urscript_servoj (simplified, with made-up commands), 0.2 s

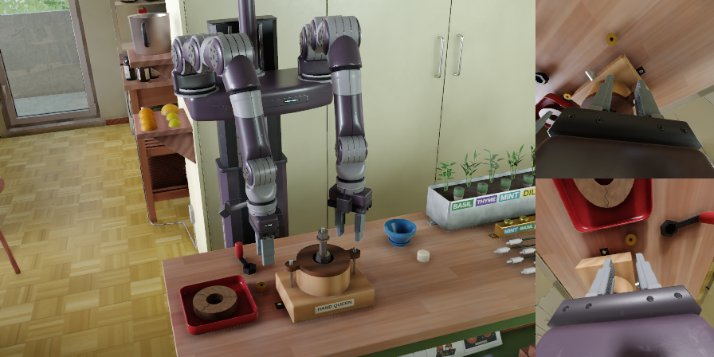R joints -10 80 -10 90 1 19 -82, 497 -112 114, 1 1 -100, -100 -3 -1, 39. L joints -11 74 -3 87 0 23 -36, 505 105 139, 0 0 -100, 73 69 0, 39. Torso joints 912. Base. Camera 1555 -349 807, -89 21 -41, 25 97 -5
right: servoj([-0.1738, 1.3991, -0.1685, 1.5753, 0.0109, 0.3256, -1.4367])
right: rq_move(149)
left: servoj([-0.1849, 1.2910, -0.0591, 1.5108, 0.0054, 0.3985, -0.6348])
left: rq_move(148)
set_torso([0.912])
set_base([0.000, 0.000, 0.0000])

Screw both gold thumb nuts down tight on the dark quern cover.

right: servoj([-0.1582, 1.5002, -0.1350, 1.5124, -0.0074, 0.2553, -1.4442])
left: servoj([-0.1869, 1.2743, -0.0084, 1.5806, 0.0154, 0.3028, -0.2925])
